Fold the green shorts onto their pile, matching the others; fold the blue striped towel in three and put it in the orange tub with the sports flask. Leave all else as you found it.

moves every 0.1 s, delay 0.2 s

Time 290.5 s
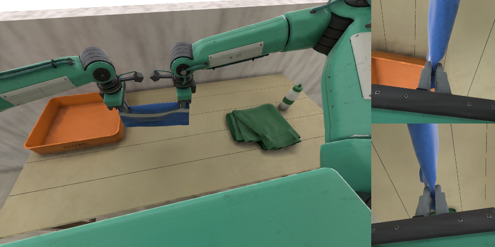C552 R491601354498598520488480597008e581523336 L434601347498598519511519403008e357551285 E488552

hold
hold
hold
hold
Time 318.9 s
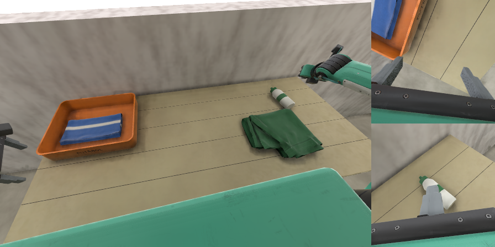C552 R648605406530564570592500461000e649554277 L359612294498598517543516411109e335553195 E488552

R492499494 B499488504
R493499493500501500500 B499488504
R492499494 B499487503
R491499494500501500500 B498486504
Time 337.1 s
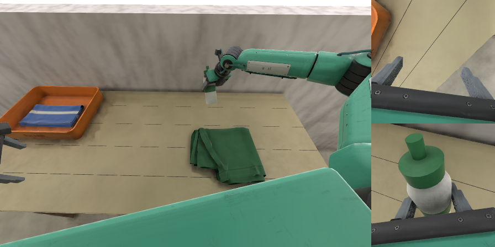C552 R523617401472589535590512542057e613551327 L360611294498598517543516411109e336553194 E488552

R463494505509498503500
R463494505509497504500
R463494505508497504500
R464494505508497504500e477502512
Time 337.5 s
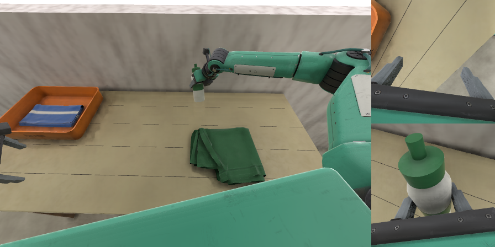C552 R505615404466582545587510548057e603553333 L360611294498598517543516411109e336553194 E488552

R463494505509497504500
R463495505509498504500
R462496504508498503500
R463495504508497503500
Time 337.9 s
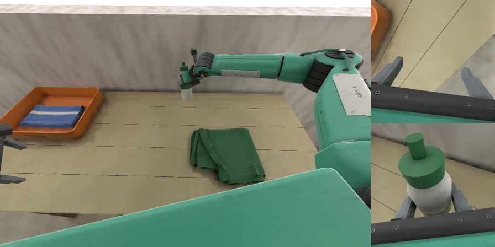C552 R491614407460575552585509552057e596554336 L360612294498598517543516411109e336553194 E488552

R463494504509497504500e473508509
R463495504509497504500e473508508
R463496504508498503500e472509507
R462495504508498504500e469512507
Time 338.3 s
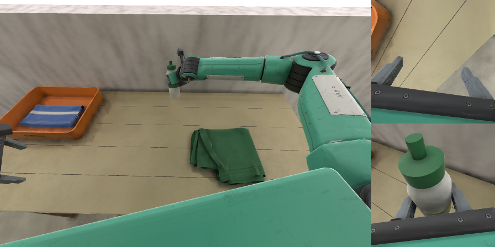C552 R473613409454566560582506557057e583559341 L360612294498598517543516411109e336553194 E488552

R463495504509498504500e469512506
R463496504509497504500
R462495504508497504500
R464496504508497503500
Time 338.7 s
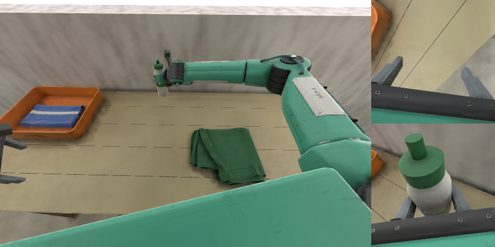C552 R456611411449556565580503560057e571563344 L360612294498598517543516411109e336553194 E488552

R471498502507498502500
R480497501505499502500
R491498500e489503500
Re496498500
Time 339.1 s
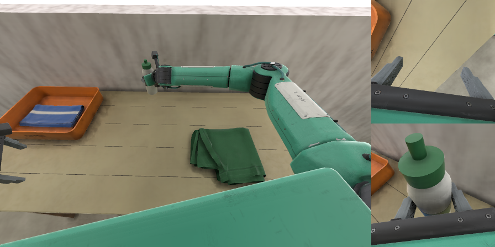C552 R444610413445548568578500562057e562568344 L360612294498598517543516411109e336553194 E488552

hold
hold
hold
hold
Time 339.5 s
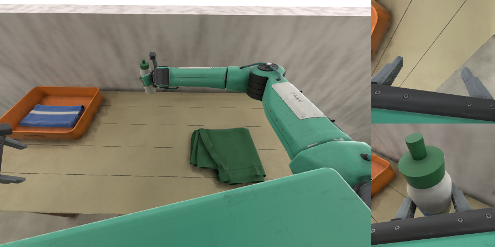C552 R442610413445547569578500563057e559568344 L360612294498598517543516411109e336553194 E488552

R502499500
hold
hold
R502498499
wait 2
B500502500
B502508500
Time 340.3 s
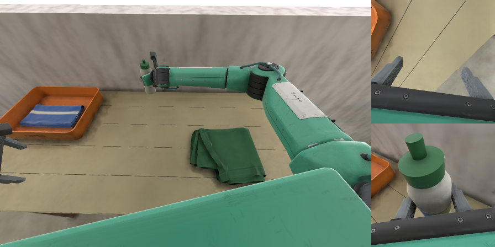C552 R443610413445547569578500563057e560568344 L360612294498598517543516411109e336553194 E488552

B504516500
B505525500
B507534500
B509542500
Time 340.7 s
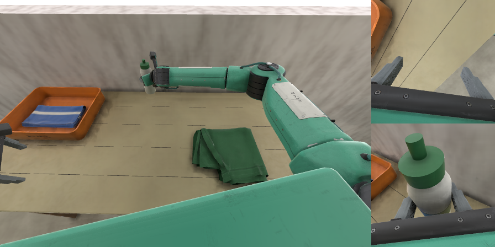C552 R442610413445547569578500563057e560568344 L359612294498598517543516411109e336553194 E488552

B511548500
B512554500
B513560501
B513564501
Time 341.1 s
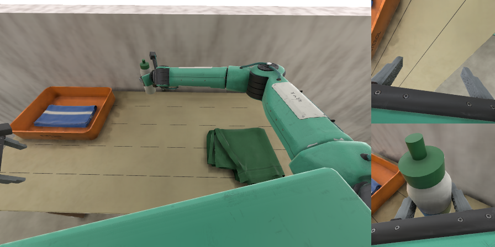C552 R442610413445547569578500563057e559568344 L360612294498598517543516411109e335553194 E488552

B514567500
B515569500
B515570501
B515569501
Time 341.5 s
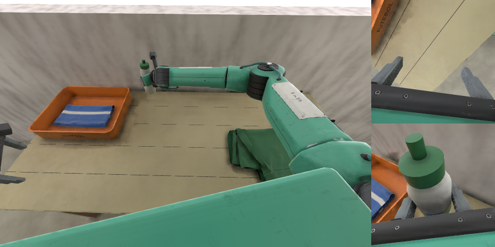C552 R443610413445547569578500563057e559568344 L360612294498598517543516411109e336553194 E488552

B514567500
B514565500
B513561500
B512556500
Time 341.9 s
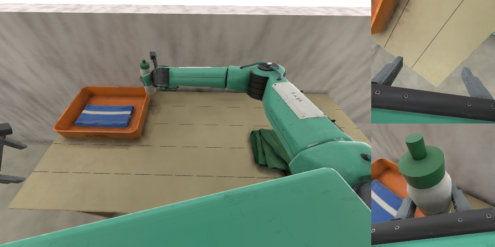C552 R443610413445547569578500563057e563568344 L360612294499598517543516411109e340553194 E488552

B511551500
B509543501
B508536501
B506528500
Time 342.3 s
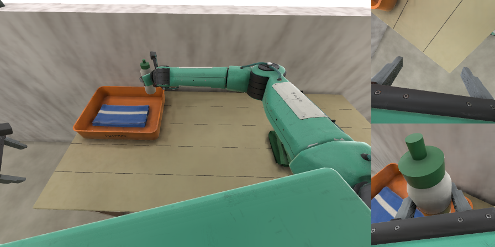C552 R443610413445547569578500563057e563568344 L360612294499598517543516411109e339553194 E488552

B504519500
B502510500
hold
hold
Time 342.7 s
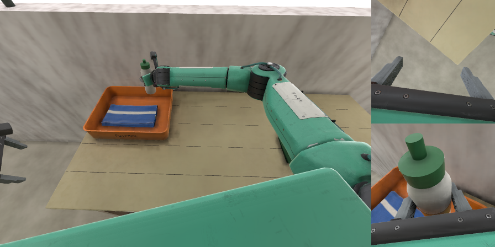C552 R443610413445547569578500562057e561568344 L361612294499598517543516411109e337553194 E488552

hold
hold
hold
R499502505
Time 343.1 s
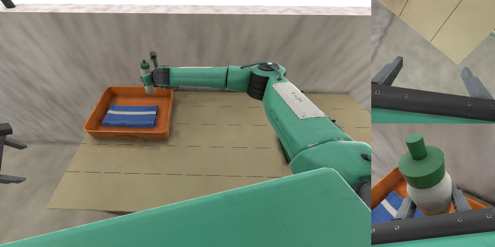C552 R443610413445547569578500563057e559568344 L360612294498598517543516411109e336553194 E488552

R497506511
R495512515
R494515516
R495517514
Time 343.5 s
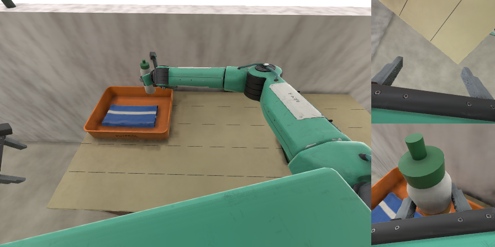C552 R441613418445547569578500563057e556570344 L360612294498598517543516411109e336553194 E488552

R497517509
R500518504e489511498
R501520501e491513497 L502498499
R501522500e492515496
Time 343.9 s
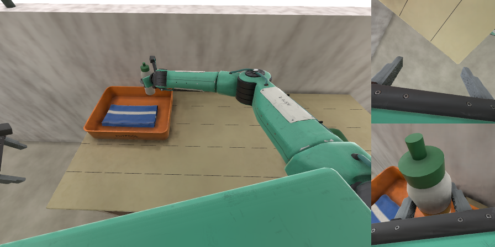C552 R439620422445547569578500563057e552573343 L360612294498598517543516411109e336553194 E488552

R501523499e492516496
R501525499e492517495
R501524499e491517495
R501519499e492515495
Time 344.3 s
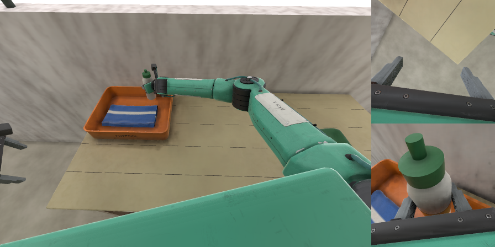C552 R439630423445547569578500563057e549579342 L360612294498598517543516411109e336552194 E488552

R502513499e494511496
R502506499e496505498
Re497503499
hold
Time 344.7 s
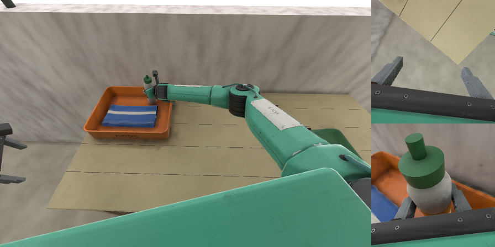C552 R439638423445547569578500563057e547585340 L360612294498598517543516411109e336553194 E488552

hold
R501499499
R501500499
R501501499
R501501499
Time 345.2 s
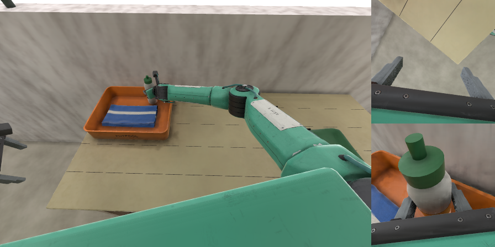C552 R439639423445547569578500563057e547586340 L360612294498598517543516411109e336553194 E488552

R501501499
hold
R501500499
R501501499
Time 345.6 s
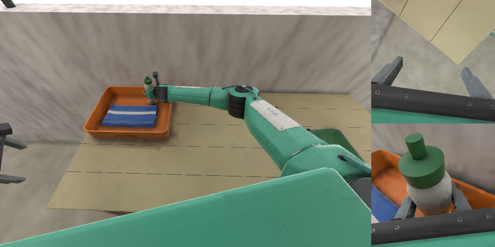C552 R439640423445547569578500563057e547586339 L360612294498598517543516411109e336553194 E488552

R501502499
R501501499
R501501499
R502501498
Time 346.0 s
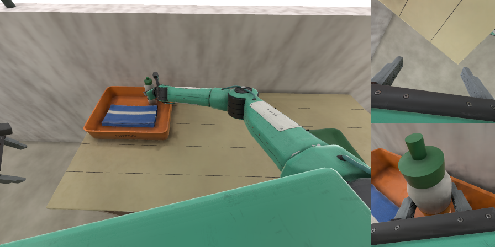C552 R439641423445547569578500563057e546587339 L360612294498598517543516411109e336553194 E488552

R502502498
R502503499e496500500
R501499499e497500500
Re498501499
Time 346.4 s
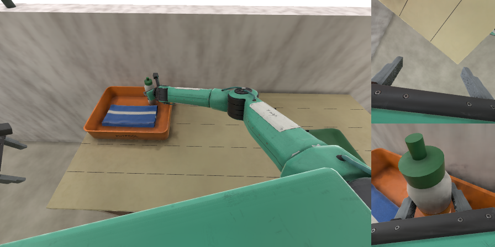C552 R439641423445547569578500563057e546588339 L360612294498598517543516411109e336553195 E488552

hold
hold
hold
hold
R501499499500501500506
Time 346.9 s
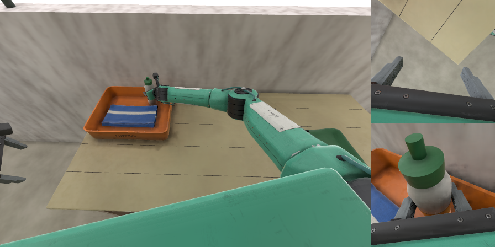C552 R439641423445547569578500563057e547588339 L360612294498598517543516411109e336553194 E488552

hold
R501499499500500500510
R501499499500500501503
R501498499500500501503
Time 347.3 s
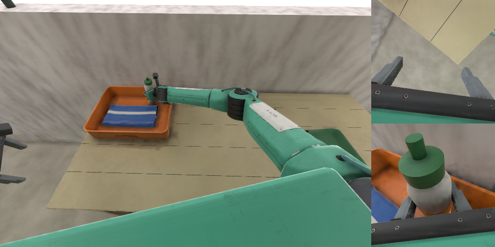C552 R439641423446547569578500562067e546588339 L360612294498598517543516411109e336553194 E488552

hold
hold
hold
R501499499500500500512
hold
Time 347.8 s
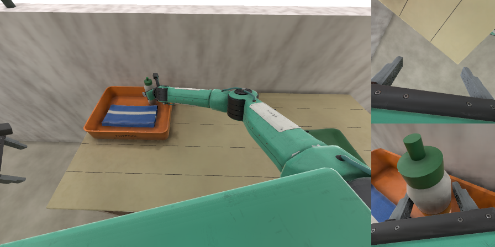C552 R439641423445547569578500562070e547589339 L360612294498598517543516411109e336553194 E488552

hold
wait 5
R506494494
R511488488500500500503
R515483484
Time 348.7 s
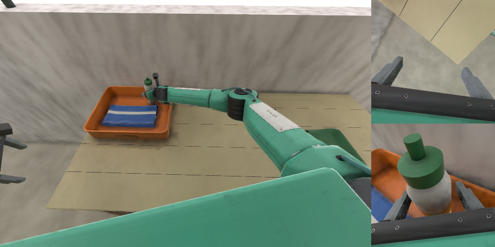C552 R439641423445547569578500562082e546589339 L360612294498598517543516411109e336553194 E488552

R517480481500499499506e525488505
R517479479498499498500e524482506
R517478479497500497504e521479506
R517479479496500497500e521480504
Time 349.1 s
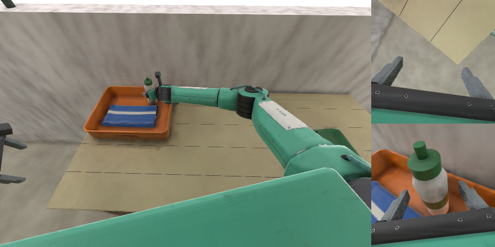C552 R445634416445548569578499562091e559584341 L360612294498598517543516411109e336553194 E488552

R518481479496501497500e520482503
R520483480496502498500e521485501
R520485480496502498503e520487500
R521485480496502498500e518486500
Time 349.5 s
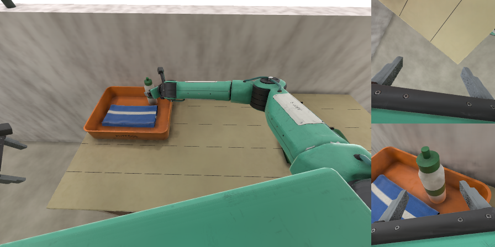C552 R452625407448553567579500561095e569577342 L360612294498598517543516411109e336553194 E488552

R522486480496503498500
R523486481497503498500
R524485481497503497500
R524486481496503497500
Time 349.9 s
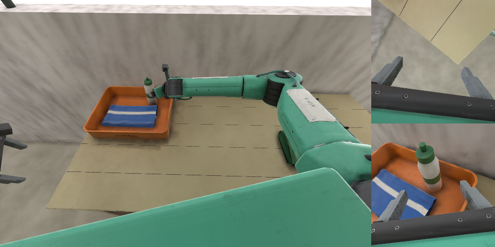C552 R461620399452558566581501558098e578572341 L360612294498598517543516411109e336553194 E488552

R524487480496503498504
R525487480496503498500e519487496
R526488481496503498500e518485496
R526488481496503498500
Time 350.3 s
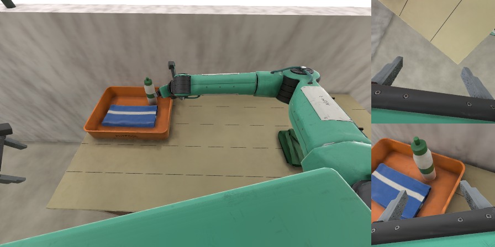C552 R469615392456563565583501555102e584569340 L360612294498598517543516411109e336553194 E488552

R527489481496503498500
R528488481497503498500
R528490481497503498504
R529491481496503497500
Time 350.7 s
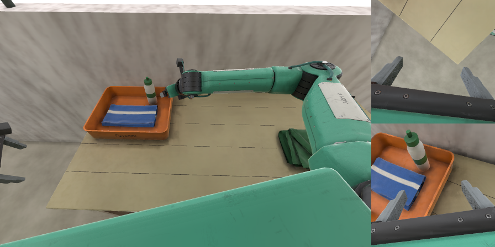C552 R480609384461567563586501552102e593563337 L360612294498598517543516411109e336553194 E488552

R530492481496503497500
R530492481496503498500e523490488
R531493481496504498500e522490487 Le500500502
R532494481497504498500e524493486
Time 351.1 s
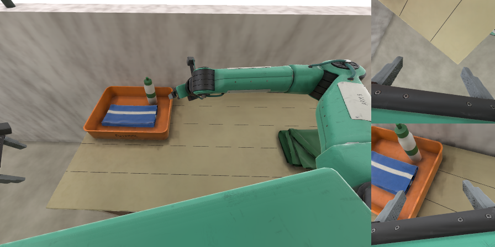C552 R493605375467572561588501547106e605559331 L360612294498598517543516411109e336552194 E488552

R533496481497503498504e523495484
R533495482496503498500
R533497482496503498500
R527499486497502498500
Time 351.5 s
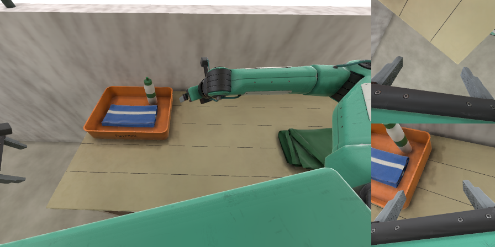C552 R505603368471575559590501543110e613557327 L360612294498598517543516411109e336553194 E488552

R519499490498501498500
R510499495
hold
hold
